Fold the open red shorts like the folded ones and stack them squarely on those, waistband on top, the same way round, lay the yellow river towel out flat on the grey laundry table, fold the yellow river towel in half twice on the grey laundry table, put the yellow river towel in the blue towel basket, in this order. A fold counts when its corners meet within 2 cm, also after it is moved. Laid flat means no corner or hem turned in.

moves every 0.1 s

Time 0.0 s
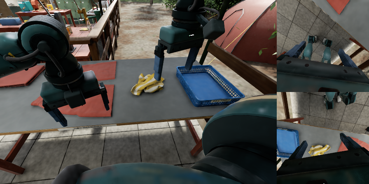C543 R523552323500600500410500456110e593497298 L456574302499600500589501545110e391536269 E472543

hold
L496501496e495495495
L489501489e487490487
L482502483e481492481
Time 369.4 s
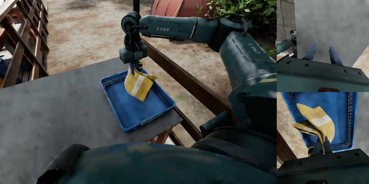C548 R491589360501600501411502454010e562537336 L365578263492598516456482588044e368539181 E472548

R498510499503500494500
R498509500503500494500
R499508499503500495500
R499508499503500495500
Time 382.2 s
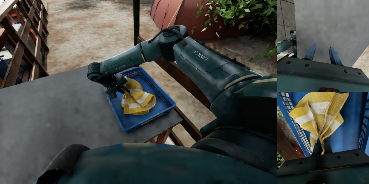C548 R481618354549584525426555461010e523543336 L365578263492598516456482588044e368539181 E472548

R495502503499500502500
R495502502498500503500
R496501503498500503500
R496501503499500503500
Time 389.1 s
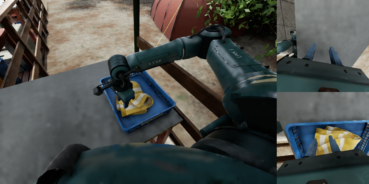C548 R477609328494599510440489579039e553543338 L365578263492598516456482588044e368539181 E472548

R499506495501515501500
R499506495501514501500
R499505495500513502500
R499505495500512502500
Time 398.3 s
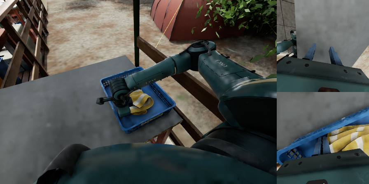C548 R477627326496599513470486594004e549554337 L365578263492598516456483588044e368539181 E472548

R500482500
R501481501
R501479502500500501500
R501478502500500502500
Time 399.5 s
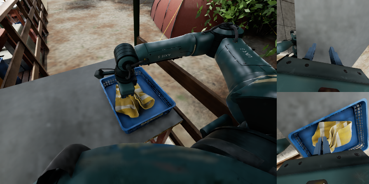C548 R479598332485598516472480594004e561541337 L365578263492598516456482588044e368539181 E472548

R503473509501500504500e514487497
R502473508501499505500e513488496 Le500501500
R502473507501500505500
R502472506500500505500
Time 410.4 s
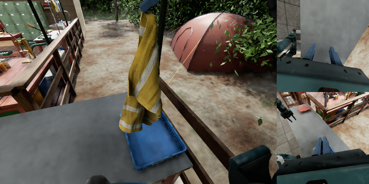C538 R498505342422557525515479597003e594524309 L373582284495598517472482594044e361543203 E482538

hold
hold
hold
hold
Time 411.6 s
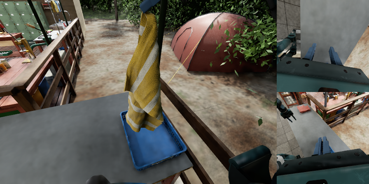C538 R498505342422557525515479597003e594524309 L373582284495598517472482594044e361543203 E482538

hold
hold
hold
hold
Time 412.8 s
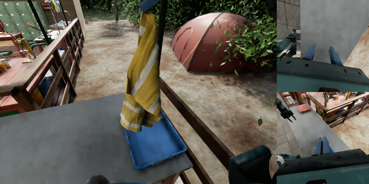C538 R498505342422557525515479597003e594524309 L373582284495598517472482594044e361543203 E482538

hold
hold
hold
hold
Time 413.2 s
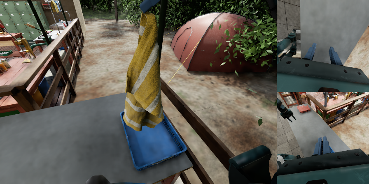C538 R498505342422557525515479597003e594524309 L373582284495598517472482594044e361543203 E482538

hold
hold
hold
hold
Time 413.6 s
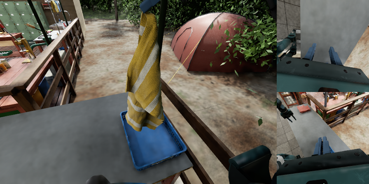C538 R498505342422557525515479597003e594524309 L373582284495598517472482594044e361543203 E482538

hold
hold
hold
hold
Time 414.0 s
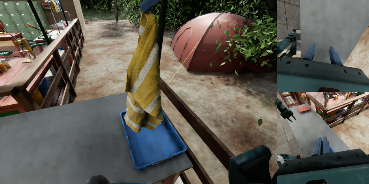C538 R498505342422557525515479597003e594524309 L373582284495598517472482594044e361543203 E482538

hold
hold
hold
B500502500
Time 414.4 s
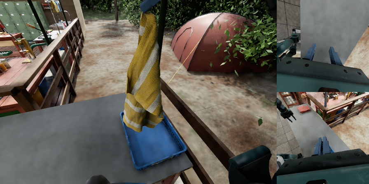C538 R498505342422557525515479597003e594524309 L373582284495598517472482594044e361543203 E482538

B499506500
B499510500
R499500499 B498514500
B498518501
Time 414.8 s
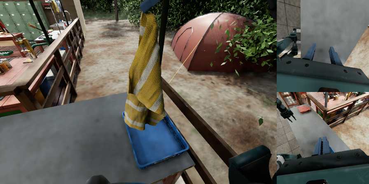C538 R498505342422557525515479597003e595524310 L373582284495598517472483594044e362543203 E482538

B497522501
B497525501
B496528500
B496531500
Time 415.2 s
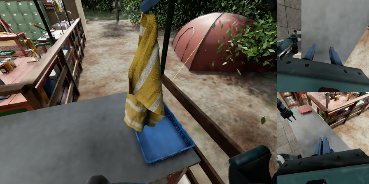C538 R498505342422557525515479597003e595524310 L373582284495598517472483594044e363543203 E482538

B496533500
B496535501
B495537501
B495538501
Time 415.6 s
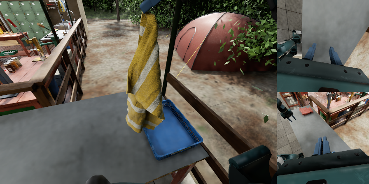C539 R498505342422557525515479597003e596524310 L373582284495598517472483594044e363543203 E482538

B495539501
B495539501
B495539501
B495539501
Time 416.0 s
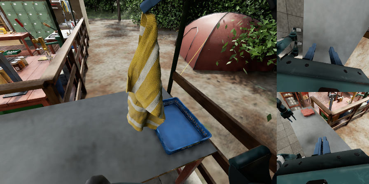C538 R498505342422557525515479597003e596524310 L373582284495598517472482594044e363543204 E482538

B495538501
B495537500
B495535500
B496533501
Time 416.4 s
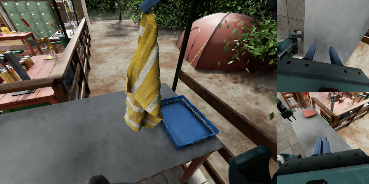C538 R498505342422557525515478597003e594524309 L373582284495598517472482594044e361543203 E482538

B496530501
B497527501
B497524500
B497521500
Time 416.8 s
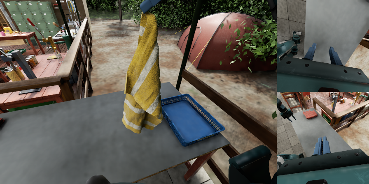C538 R498505342422557525515478597003e595524310 L373582284495598517472482594044e362543203 E482538

B497517500
B498514501
B499510500
B500505500
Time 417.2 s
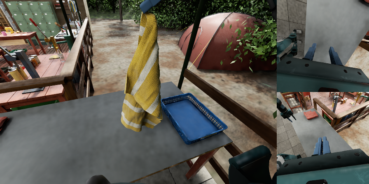C538 R498505342422557525515478597003e594524310 L373582284495598517472482594044e362543203 E482538

hold
hold
hold
hold
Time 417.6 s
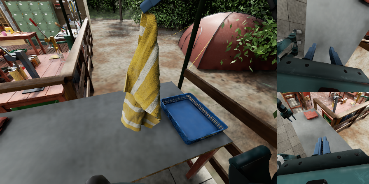C538 R498505342422557525515479597003e594524309 L373582284495598517472482594044e361543203 E482538

hold
hold
hold
hold
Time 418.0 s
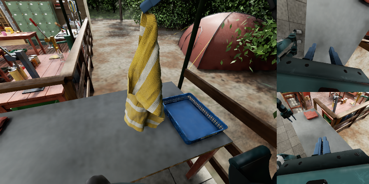C538 R498505342422557525515479597003e594524309 L373582284495598517472482594044e361543203 E482538

hold
hold
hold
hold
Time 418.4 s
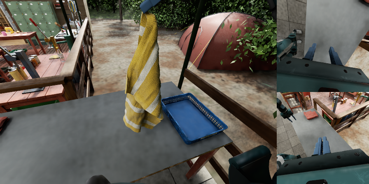C538 R498505342422557525515479597003e594524309 L373582284495598517472482594044e361543203 E482538

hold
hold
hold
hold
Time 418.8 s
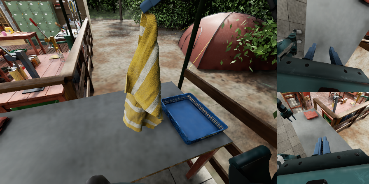C538 R498505342422557525515479597003e594524309 L373582284495598517472482594044e361543203 E482538

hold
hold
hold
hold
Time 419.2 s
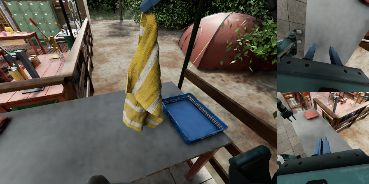C538 R498505342422557525515479597003e594524309 L373582284495598517472482594044e361543203 E482538

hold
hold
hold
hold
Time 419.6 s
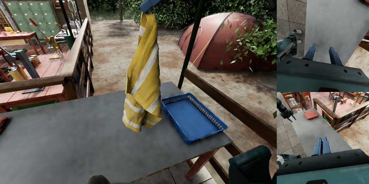C538 R498505342422557525515479597003e594524309 L373582284495598517472482594044e361543203 E482538

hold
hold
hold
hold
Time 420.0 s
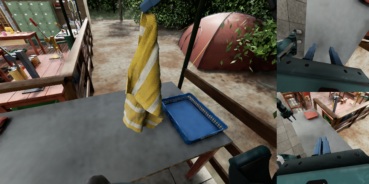C538 R498505342422557525515479597003e594524309 L373582284495598517472482594044e361543203 E482538

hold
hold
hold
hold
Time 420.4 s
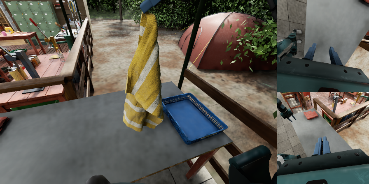C538 R498505342422557525515479597003e594524309 L373582284495598517472482594044e361543203 E482538

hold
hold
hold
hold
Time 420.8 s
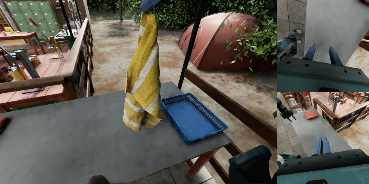C538 R498505342422557525515479597003e594524309 L373582284495598517472482594044e361543203 E482538

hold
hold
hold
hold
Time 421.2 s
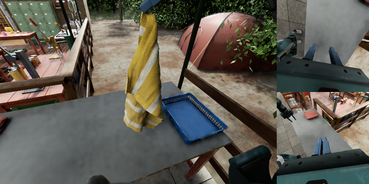C538 R498505342422557525515479597003e594524309 L373582284495598517472482594044e361543203 E482538

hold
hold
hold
L505502503500500498500
